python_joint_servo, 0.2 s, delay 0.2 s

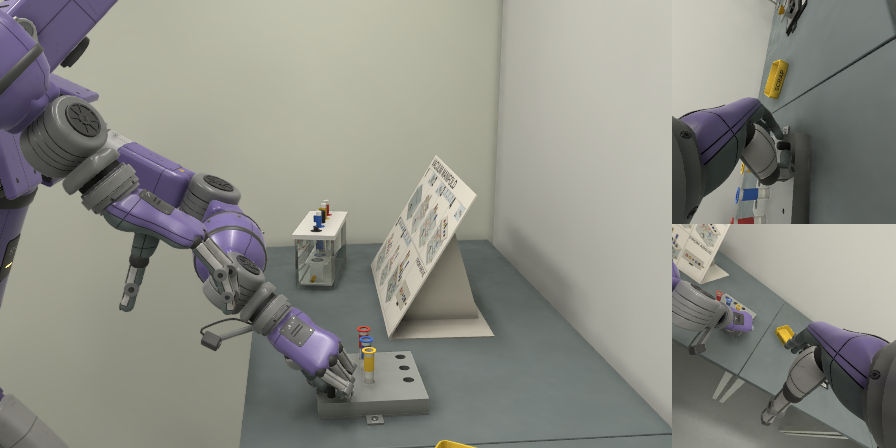R joints 37 147 -29 143 70 -12 68, 362 -323 240, 0 0 -100, 100 0 0, 96, tips 15 -12 123, 21 106 124, 4 106 125, -13 107 122. L joints 91 -3 -94 77 14 -64 37, 553 -171 28, 46 26 -85, -61 78 -9, 11, tips 18 -29 106, 17 -65 108, 6 -44 74, -10 -40 66. Torso joints 418. Base. Camera 504 -1114 537, 5 96 -26, 100 -6 -2
right.servo_j([0.641, 2.558, -0.508, 2.503, 1.228, -0.217, 1.190])
right.gripper.move(0.096)
right.move_thumb(0.015, -0.012, 0.123)
right.move_index(0.021, 0.106, 0.124)
right.move_middle(0.004, 0.106, 0.125)
right.move_ring(-0.013, 0.107, 0.122)
left.servo_j([1.586, -0.057, -1.636, 1.337, 0.242, -1.119, 0.642])
left.gripper.move(0.011)
left.move_thumb(0.018, -0.029, 0.106)
left.move_index(0.017, -0.065, 0.108)
left.move_middle(0.006, -0.044, 0.074)
left.move_ring(-0.010, -0.040, 0.066)
torso.move(0.418)
base.move(0.000, 0.000, 0.000)

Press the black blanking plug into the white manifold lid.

right.servo_j([0.640, 2.558, -0.508, 2.503, 1.229, -0.216, 1.189])
left.servo_j([1.587, -0.053, -1.636, 1.340, 0.242, -1.119, 0.642])
left.gripper.move(0.006)
left.move_thumb(0.018, -0.033, 0.106)
left.move_index(0.018, -0.061, 0.108)
